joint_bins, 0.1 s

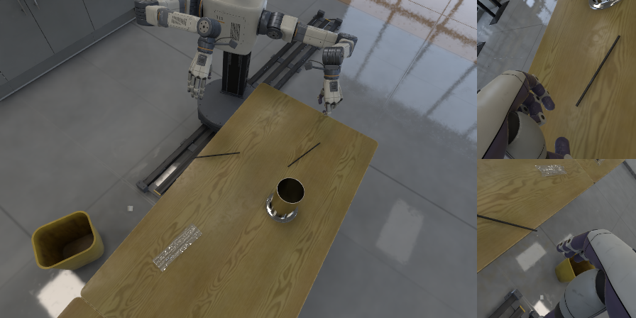R joints 112 13 -85 87 -104 91 -107, 574 33 967, 0 0 -100, 100 0 0, 96, tips 15 -12 123, 21 106 124, 4 106 125, -13 107 122, -28 104 102. L joints -22 89 48 107 72 -87 40, 465 527 906, -1 0 -100, -89 -45 1, 24, tips 17 -19 107, 17 -71 108, 6 -44 74, -10 -40 66, -21 -39 60. Torso joints 465. Base. Camera 1383 342 1858, -51 -8 -86, -28 96 8

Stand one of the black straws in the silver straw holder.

128 128 128 128 128 128 128 255 128 128 128 128 128 128 128 128 128 128 128 128 128 128 128 120 137 120 122 123 137 147 35 128 125 128 128 130 129 128 128 128 128 128 128 128 128 128 128 128 128 128
